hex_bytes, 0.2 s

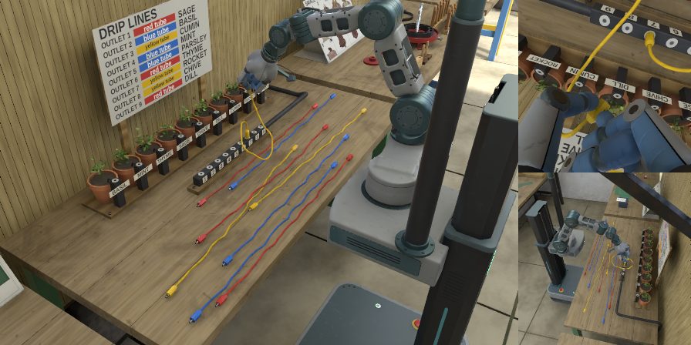R -43 707 1480, -43 83 36, -83 -21 -51, 4, tips 0 -23 159, -18 0 123, 0 0 148, 22 0 94. Base. Camera 916, -1 58 82, 100 1 0

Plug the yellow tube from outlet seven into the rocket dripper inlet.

7695A97DA787692652FFF800800800800800800800800800800800800800800800
